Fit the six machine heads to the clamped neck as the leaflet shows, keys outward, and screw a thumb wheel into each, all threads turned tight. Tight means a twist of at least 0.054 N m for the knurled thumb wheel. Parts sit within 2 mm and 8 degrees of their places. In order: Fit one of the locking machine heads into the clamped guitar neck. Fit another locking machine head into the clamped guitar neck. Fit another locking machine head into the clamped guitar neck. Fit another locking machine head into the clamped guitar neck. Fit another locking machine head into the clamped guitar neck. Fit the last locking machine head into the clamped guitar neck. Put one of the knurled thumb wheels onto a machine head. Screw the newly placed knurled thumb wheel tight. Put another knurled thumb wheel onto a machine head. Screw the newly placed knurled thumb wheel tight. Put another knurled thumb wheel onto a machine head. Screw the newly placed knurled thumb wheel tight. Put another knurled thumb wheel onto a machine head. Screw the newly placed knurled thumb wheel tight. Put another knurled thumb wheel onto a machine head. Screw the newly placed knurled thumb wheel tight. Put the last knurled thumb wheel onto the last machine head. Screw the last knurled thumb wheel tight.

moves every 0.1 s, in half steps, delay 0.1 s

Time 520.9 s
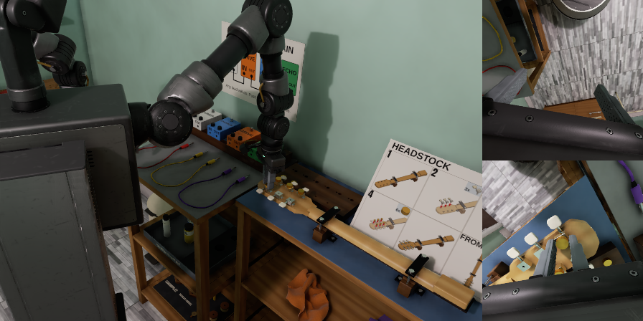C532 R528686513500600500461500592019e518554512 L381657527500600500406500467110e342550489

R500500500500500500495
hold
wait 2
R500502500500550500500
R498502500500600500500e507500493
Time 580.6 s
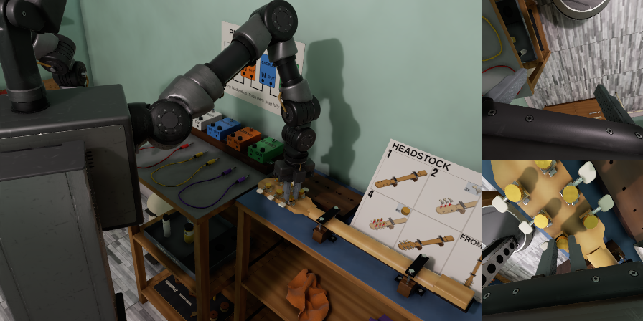C532 R544686497500600500598500520018e522559512 L380657527500600500406500467110e342550489

R500502500500630500500e508496489
R500502500500630500500
R500502500500630500500
R500502500500628500500e508496489
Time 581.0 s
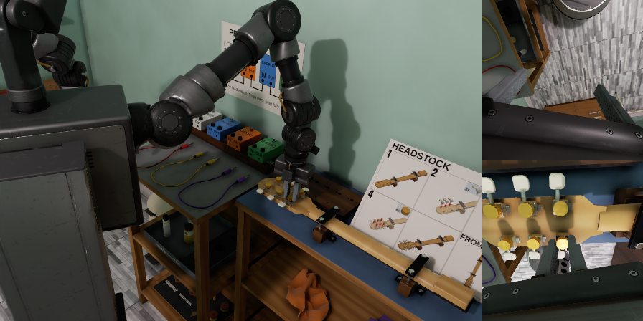C532 R544686497500600500576500435018e523558510 L380657527500600500406500467110e342550489

R500502500500628500500
R500502500500630500500
R500502500500630500500e510496485
R500502500500630500500
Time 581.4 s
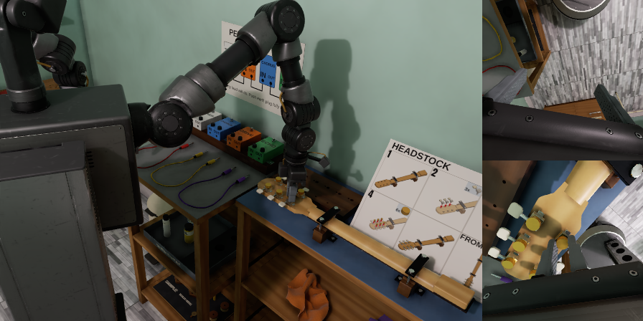C532 R544686497500600500497500400018e525557507 L380657527500600500406500467110e342550489

R500502500498628500500
R500502500498628500500e508498487
R500502500500628500500
R500502500500630500500e508498489
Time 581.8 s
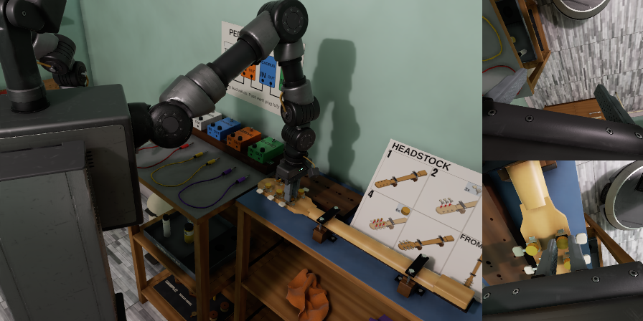C532 R544686497500600500420500440018e527556504 L380657527500600500406500467110e342550489

R500502500500628500500
R500502500500630500500e508498487
R500502500500622500500
R500502500500580500500
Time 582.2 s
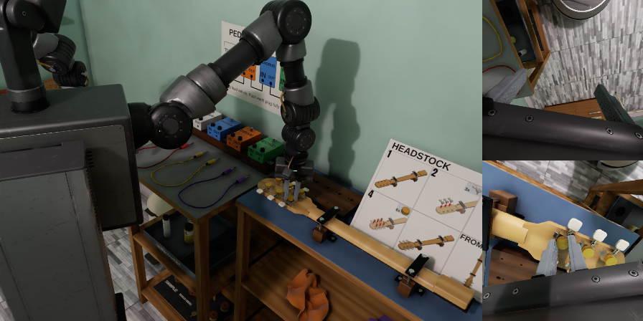C532 R544686497500600500403500524018e528555501 L380657527500600500406500467110e342550489

hold
R500502500500506500500
hold
hold
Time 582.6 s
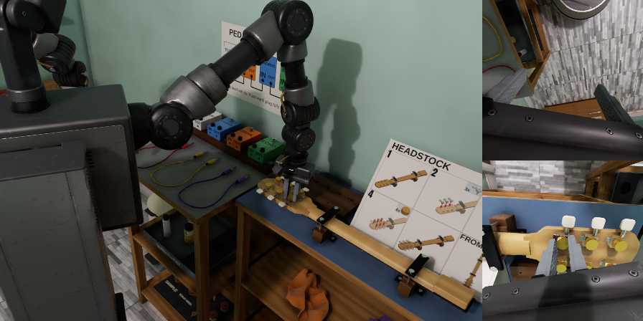C532 R544686497500600500412500548018e529555499 L380657527500600500406500467110e342550489

R500502500500498500510
R500502500500498500509
hold
hold
hold
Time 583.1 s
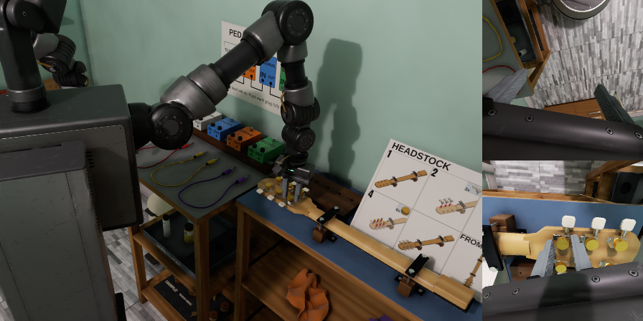C532 R544686497500600500412500547027e529555499 L381657527500600500406500467110e342550489

hold
R498498500500474500500
R498498500500426500500e492502513
R500500500500388500500
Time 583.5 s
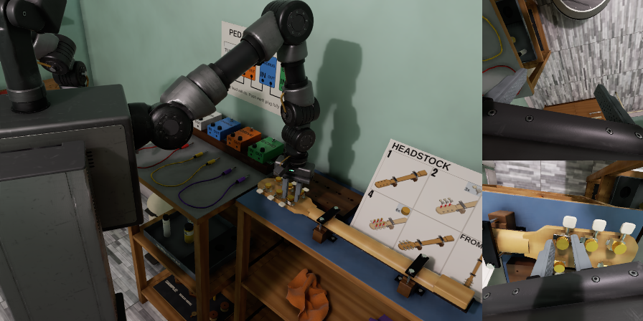C532 R544686497500600500407500536027e529555500 L380657527500600500406500467110e342550489

R500500498500372500500e491504517
R500500500500372500500
R500498500500372500500e489504517
R500498500500372500500
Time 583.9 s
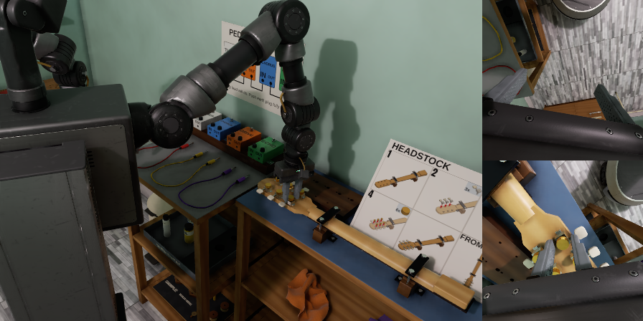C532 R544686497500600500413500452027e527556503 L381657527500600500406500467110e342550489

R500500498500372500500e492506515
R498500500500372500500
R500500500500370500500e491506517
R500500500500372500500
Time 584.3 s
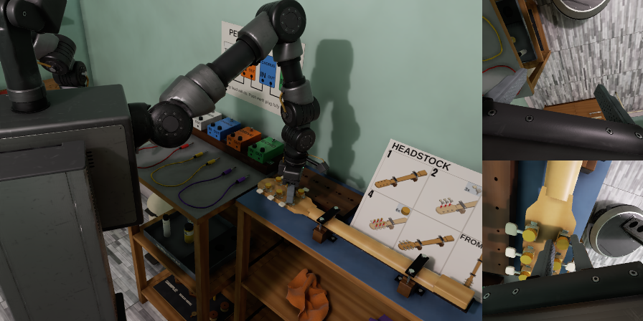C532 R544686497500600500483500401027e526557506 L381657527500600500406500467110e342550489

R500500498500372500500
R498498500500372500500e490506515
R498498500500370500500
R500500500500370500500e489508517
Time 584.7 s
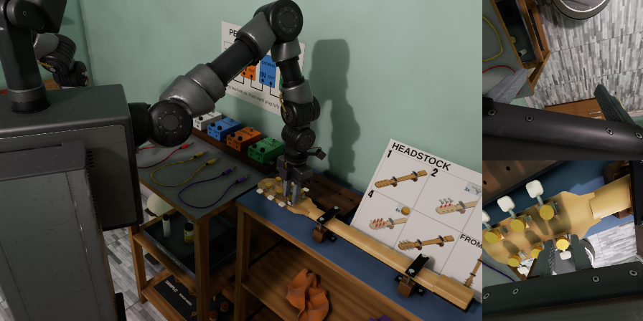C532 R544686497500600500567500425027e524558508 L381657527500600500406500467110e342550489

R500500500500372502500
R500498500500372500500e492508515
R500498500500372500500
R500500500500372500500e492508515
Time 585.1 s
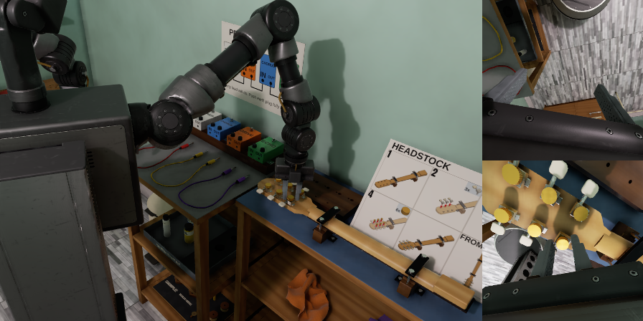C532 R544686497500600500600500505027e522559511 L381657527500600500406500467110e342550489

R500500500500372502500
R498500500500370502500e492508515
R500500498500372500500
R500500500500372500495e492510515
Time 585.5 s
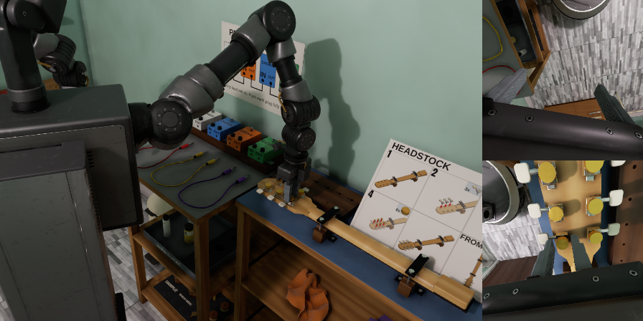C532 R544686497500600500558500581027e521560514 L381657527500600500406500467110e342550489

R500498500500372500500
R498498500500398500500
R498500498500448500495
Re497504504
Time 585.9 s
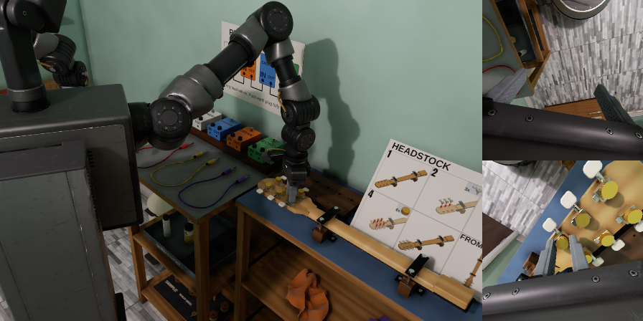C532 R544686497501600500485500599019e519562516 L380657527500600500406500467110e342550489

R500500500500498502495
hold
R500500500500500500500
hold
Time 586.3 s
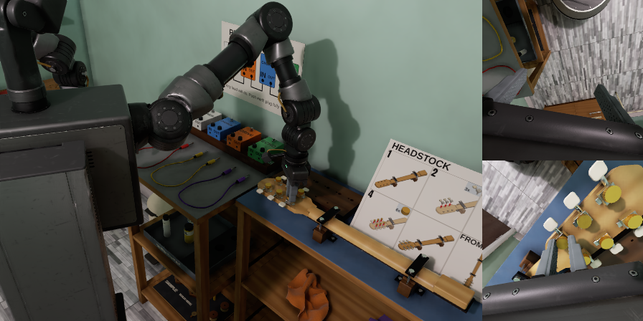C532 R544686497500600500482500598018e519562517 L381657527500600500406500467110e342550489

hold
R500500500500550500500
R500502500500600500500e507496491
R500502500500628500500
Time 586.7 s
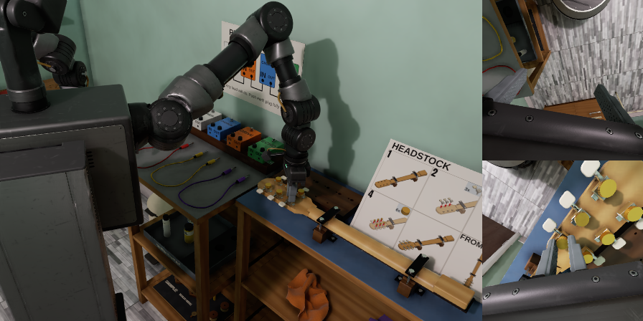C532 R544686497500600500504500600018e519562516 L380657527500600500406500467110e342550489

R500502500500626500500e508496489
R500502500500626500500
R500502500500628500500e508494489
R500502500500630498500
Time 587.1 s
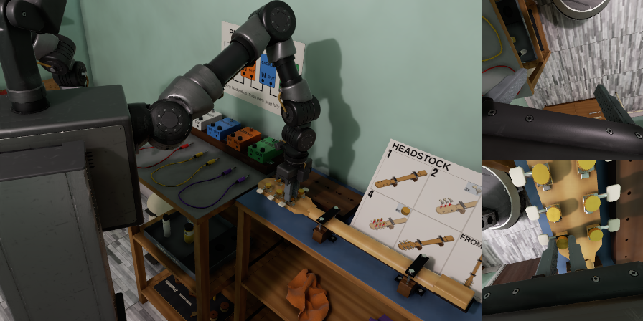C532 R544686497500600499580501560018e521560514 L380657527500600500406500467110e342550489

R500502500500630498500
R500502500500628500500e510494487
R500502500500628500500
R500502500500628500500e508496489
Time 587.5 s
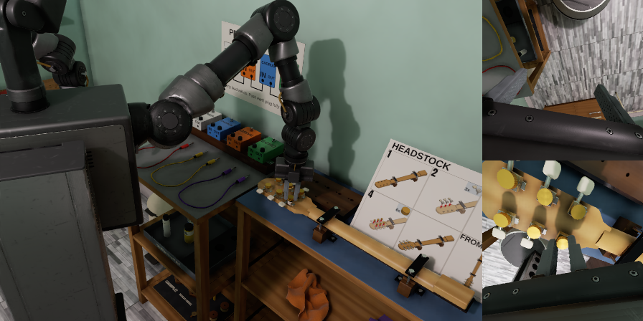C532 R544686497500600500597500475018e523559511 L380657527500600500406500467110e342550489

R500502500500628498500
R500502500500628498500e508496487
R500502500500628500500
R500502500500628500500e508498487
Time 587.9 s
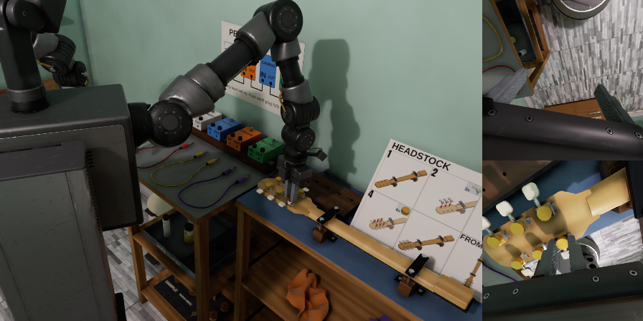C532 R544686497500600500540500408018e524557508 L380657527500600500406500467110e342550489

R500502500500628500500
R500502500500628500500e508498489
R500502500500628500500
R500502500500628500500
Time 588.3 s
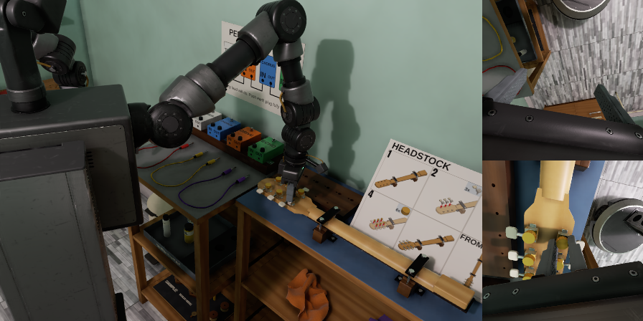C532 R544686497500600500454500411018e526556505 L380657527500600500406500467110e342550489

R500502500500628500500e508498487
R500502500500628500500
R500502500500630500500
R500502500500630500500e510500487
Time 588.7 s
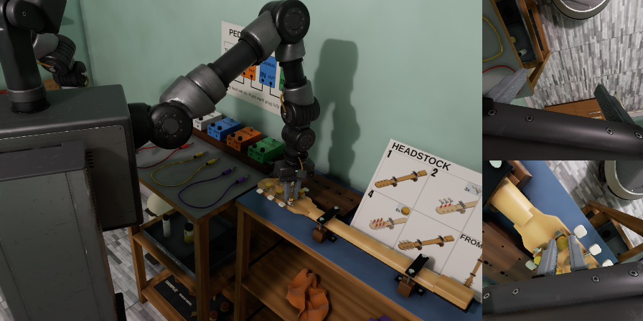C532 R544686497500600500402500480018e527556502 L380657527500600500406500467110e342550489

R500502500500620500500
R500502500500578500500
hold
R500502500500506500500
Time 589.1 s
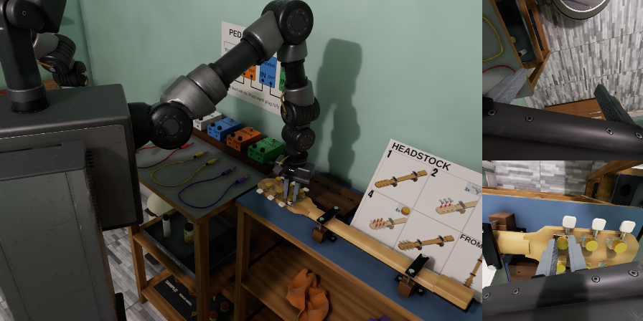C532 R544686497500600500412500547018e529555500 L380657527500600500406500467110e342550489

hold
hold
R500502500500498500510
hold
hold
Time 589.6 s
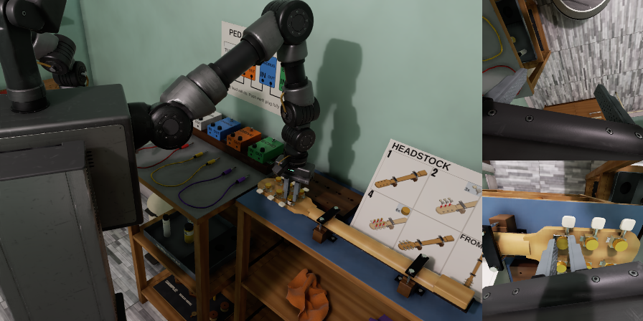C532 R544686497500600500412500548018e529555500 L380657527500600500406500467110e342550489

hold
R498500500500474500500
R498500498500426500500e494502511
R500500498500388500500
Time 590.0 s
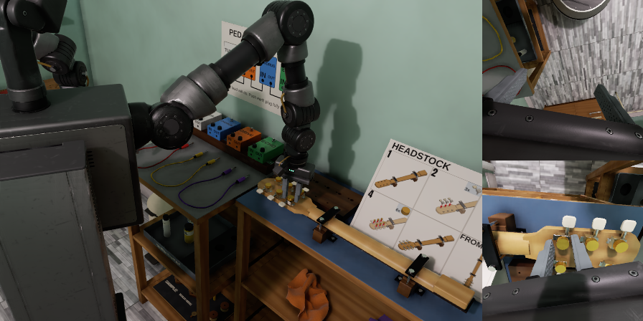C532 R544686497500600500409500542028e529555500 L381657527500600500406500467110e342550489

R500498500500372500500e489504517
R500498502500372500500
R500498500500372500500e489504517
R500500500500372500500
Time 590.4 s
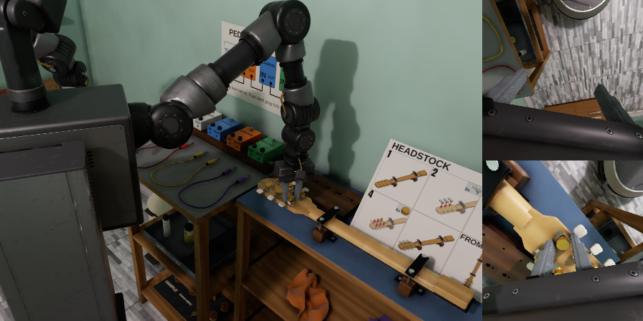C532 R544686497500600500408500462028e527556503 L381657527500600500406500467110e342550489

R500500498500372500500e491506517
R498500500500372500500
R500498500500372500500
R500500500500370500500e492506515
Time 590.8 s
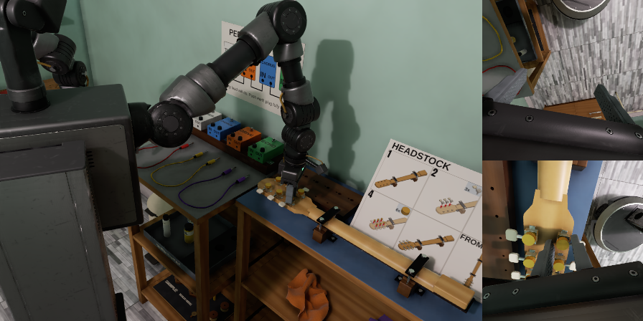C532 R544686497500600500472500404028e526557506 L381657527500600500406500467110e342550489

R500500498500372500500
R498500500500374500500e489508517
R498498500500372500500
R500498500500370502500e492506515
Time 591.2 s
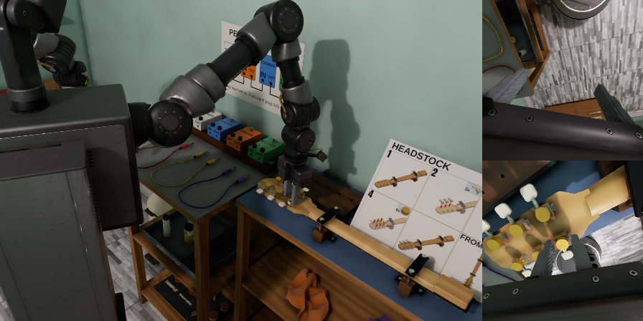C532 R544686497500600500557500418028e524558509 L381657527500600500406500467110e342550489

R500498500500372502500
R500500500500374500500e492508515
R500500500500372500500
R500500500500370500500e490508515
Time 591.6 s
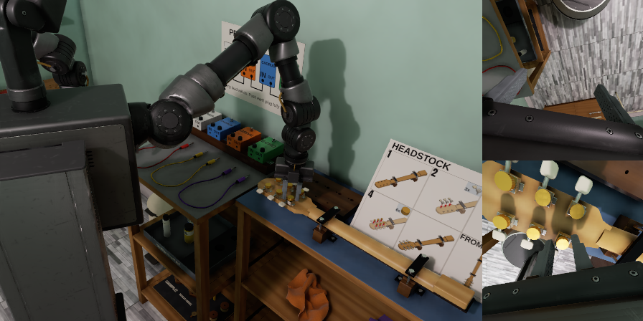C532 R544686497500600500600500494028e523559511 L381657527500600500406500467110e342550489

R500498500500370500500
R498500500500372502500e492510515
R500500498500374502500
R500500500500372502495e494510513
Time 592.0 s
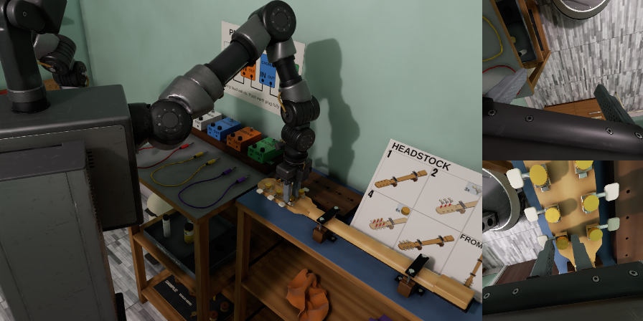C532 R544686497500600499567500575028e521561514 L381657527500600500406500467110e342550489

R500500500500372500500
R498498500502398500500e492508511
R498498498500446500495
hold
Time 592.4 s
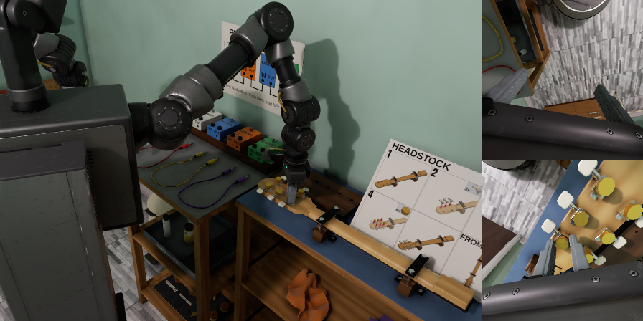C532 R544686497500600500489500599023e519562517 L381657527500600500406500467110e342550489

R500500500500498500495
hold
hold
hold
